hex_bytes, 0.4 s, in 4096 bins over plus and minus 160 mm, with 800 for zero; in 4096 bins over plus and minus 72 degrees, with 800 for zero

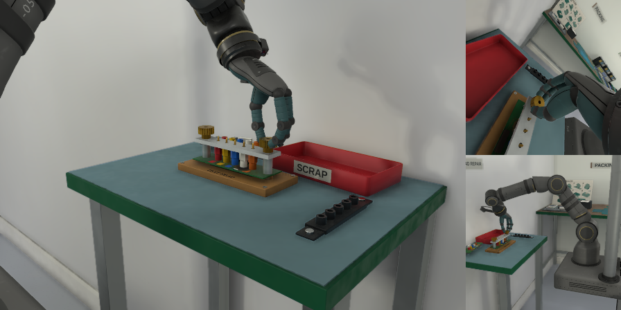R 52 132 562, 0 100 0, 59 0 -81, 20, tips 13 23 104, 20 55 105, 5 55 105. Base. Camera 206, 0 27 96, 100 0 0

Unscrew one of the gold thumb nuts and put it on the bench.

8027FD80180780436BF128008008008008008008017F37F7800800800
